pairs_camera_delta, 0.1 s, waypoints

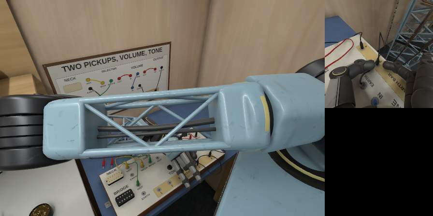R 152 242 785, 81 55 20, -16 53 -84, 18, tips 0 -22 158, 30 119 162, 0 20 160, -30 124 158. Base. Camera 724, 2 -81 -59

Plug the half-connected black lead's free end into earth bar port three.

position x=-2 y=-1 z=-1 rotation rx=+0.0 ry=-0.4 rz=-0.3 grip=-1 thumb thumb_x=+0 thumb_y=+0 thumb_z=+0 index index_x=+0 index_y=+4 index_z=-4 middle middle_x=+0 middle_y=+0 middle_z=+0 ring ring_x=+0 ring_y=+1 ring_z=-1 | base forward=+0 left=+0 turn_left=+0.0
